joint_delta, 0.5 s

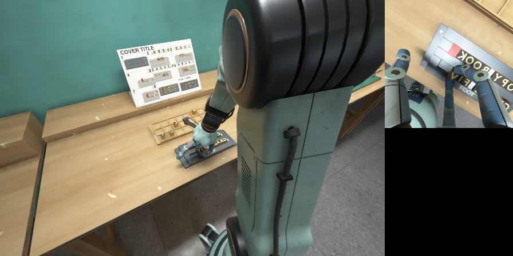R joints 45 1 133 34 39 41, 272 -195 45, 23 11 -97, -35 -92 -19, 68, tips 0 -87 145, 18 10 148, -15 10 147. Torso joints 204. Base. Camera 28 146 577, 45 -57 -69, -78 -62 0

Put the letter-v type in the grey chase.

R487540450430548579485t500500500i491499497m508498497 B500500500
